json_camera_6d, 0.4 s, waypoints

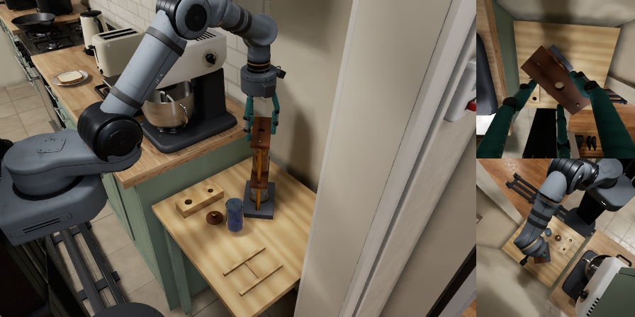R 60 -89 1036, 2 79 62, 99 6 -11, 81. Base. Camera 890, -1 -78 -62
{"arm": {"position": [0.060, -0.089, 1.036], "rotation": [0.119, -0.614, 0.781, 0.993, 0.057, -0.106], "gripper": 0.081}, "base": [0.000, 0.000, 0.000]}

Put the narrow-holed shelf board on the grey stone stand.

{"arm": {"position": [0.060, -0.080, 1.043], "rotation": [0.119, -0.615, 0.780, 0.993, 0.056, -0.107], "gripper": 0.073}, "base": [0.000, 0.000, 0.000]}
